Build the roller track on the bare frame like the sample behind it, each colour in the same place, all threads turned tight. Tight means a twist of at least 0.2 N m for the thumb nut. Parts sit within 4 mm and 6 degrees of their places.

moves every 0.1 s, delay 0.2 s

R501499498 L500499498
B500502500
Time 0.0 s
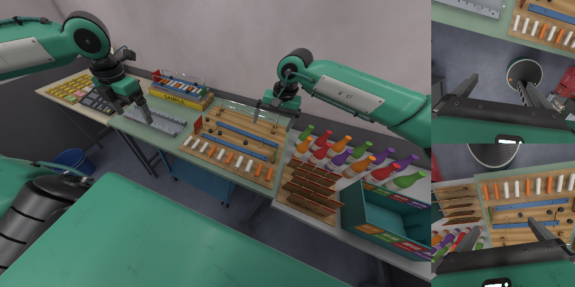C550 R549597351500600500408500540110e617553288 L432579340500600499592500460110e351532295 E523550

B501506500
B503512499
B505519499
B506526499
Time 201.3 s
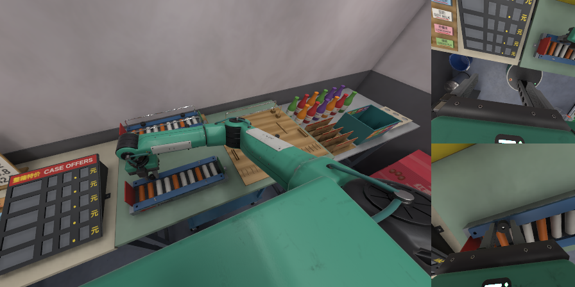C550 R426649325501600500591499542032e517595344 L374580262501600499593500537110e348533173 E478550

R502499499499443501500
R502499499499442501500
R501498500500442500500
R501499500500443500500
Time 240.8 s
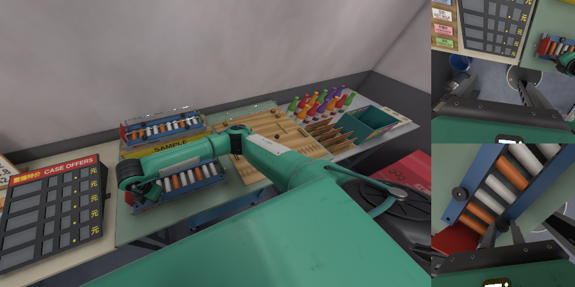C550 R435649301499600501599501488032e519600342 L374580262501600499593500537110e348533173 E478550

R502499500501443499500
R501499500501443499500
R501499499501443500500
R501499499500442500500
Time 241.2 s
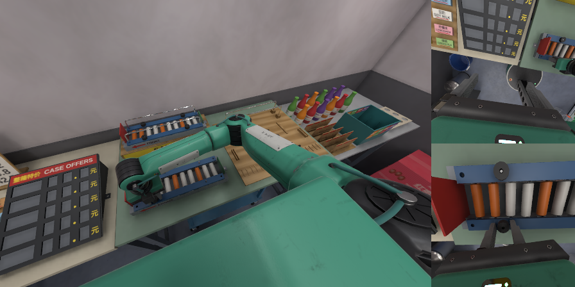C550 R435649301499600501575500566032e517591345 L374580262501600499593500537110e348533173 E478550

R502499500500442500500
R501499500501443500500
R501499499501443500500
R501499499501442499500
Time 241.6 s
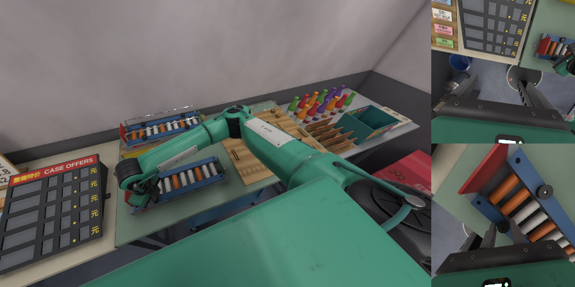C550 R435649301498600501501499600032e516584347 L374580262501600499593500537110e348533173 E478550

R501499499501443499500
R501499499500443500500
R502499500500443500500
R502499500501443499500
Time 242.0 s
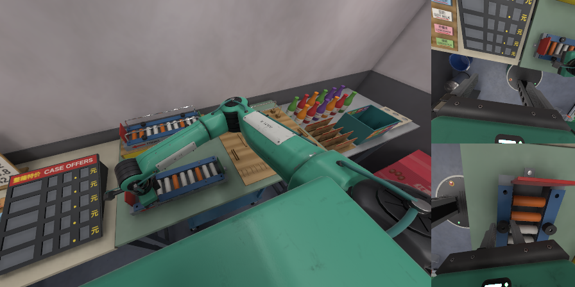C550 R435649300498600501427498568032e514578348 L374580262501600499593500537110e348533173 E478550

R501499500501442499500
R501499499501442500500
R501499499500443500500
R502499500501443499500
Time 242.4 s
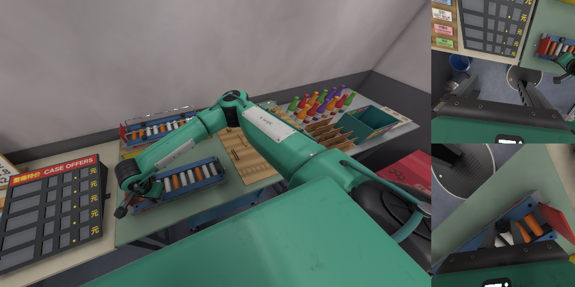C550 R435649301499600501400499491032e513572349 L374580262501600499593500537110e348533173 E478550

R501499500501442499500
R501499499501442500500
R501499499500443500500
R501499500501447499500
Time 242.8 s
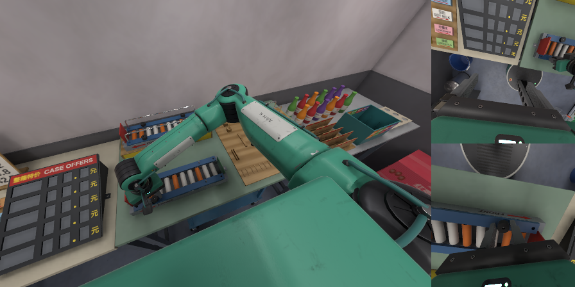C550 R435649301499600501440500420032e511568348 L374580262501600499593500537110e348533173 E478550

R501499500501466499500
R501499499500487500500
hold
hold
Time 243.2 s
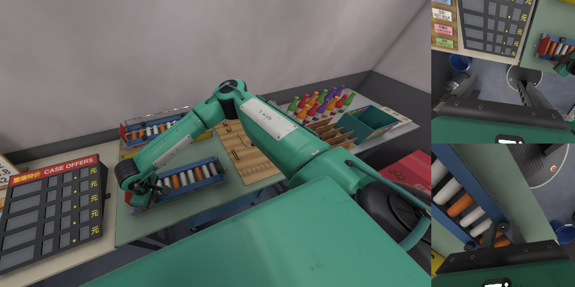C550 R435649300499600501496501400032e510565348 L374580262501600499593500537110e348533173 E478550

R502499500500523500483
R502499500500546500500
R501500499499557501500
R501500499499558501500
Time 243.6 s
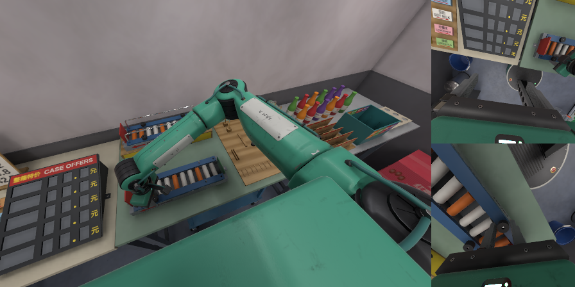C550 R435649300499600501476501403024e511567348 L374580262501600499593500537110e348533173 E478550

R501500499499558501500
R501500499499557501500
R501500499499557501500
R501500499499558501500
